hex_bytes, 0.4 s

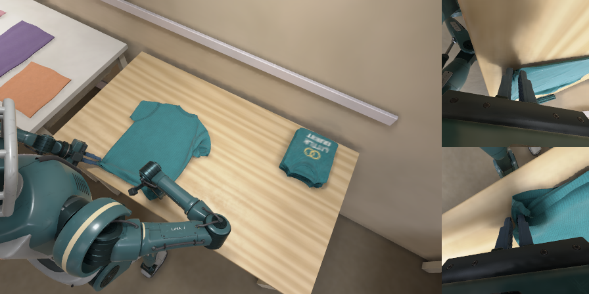R -226 1023 310, -4 100 -7, -72 2 70, 12. L -515 1019 454, 62 78 2, 46 -39 80, 13. Base. Camera 1844, 3 89 46, 100 -3 0

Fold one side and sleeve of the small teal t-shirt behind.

8207F87CE800800800C247D97F27CC80E7FE7F6C23800800800
